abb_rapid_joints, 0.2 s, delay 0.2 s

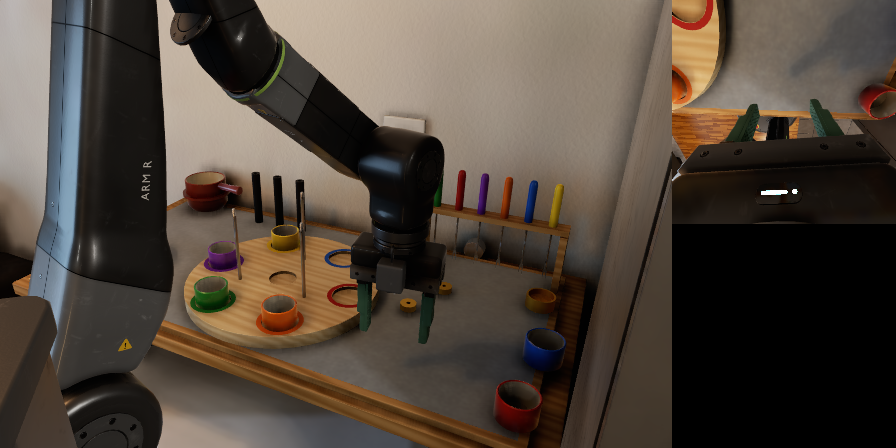R joints 57 24 104 0 53 -24, 210 -354 92, 0 1 -100, -55 -83 -1, 68. Torso joints 462. Base. Camera -337 -146 511, 88 -21 -42, -23 -97 -1
MoveAbsJ [57.4,23.7,104.1,0.3,52.8,-24.1], vmax, fine, tool0;
g_MoveTo 68.1;
Set_torso [462.2];
Set_base [0.0,0.0,0.0];

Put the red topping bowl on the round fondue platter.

MoveAbsJ [70.7,29.7,96.5,-0.3,54.1,-32.4], vmax, fine, tool0;
Set_base [0.1,0.1,0.0];
